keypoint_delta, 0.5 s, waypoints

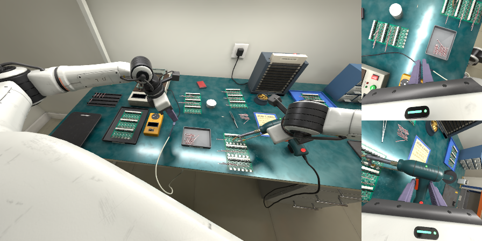R 399 402 271, 54 76 35, 79 -60 8, 46. L -29 440 388, 33 94 11, 33 -1 -94, 7. Base. Head 27 50. Camera 519, 0 76 64, 100 0 0

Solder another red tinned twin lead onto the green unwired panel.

R500499500503498500496503499 L312505542508490554480490547 B500500500 E499500
